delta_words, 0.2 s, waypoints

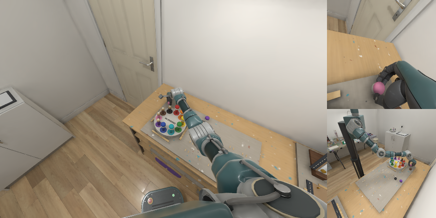R 50 684 617, 0 100 0, -19 0 98, 24, tips 15 25 124, 24 64 125, 6 65 125, -10 40 66, -21 39 59. Base. Camera 715, 0 78 63, 100 0 0

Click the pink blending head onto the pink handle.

R right 1 near 1 ccw 1 close 17t504534486i497483494m499484493r500500497l500500497 B500500500
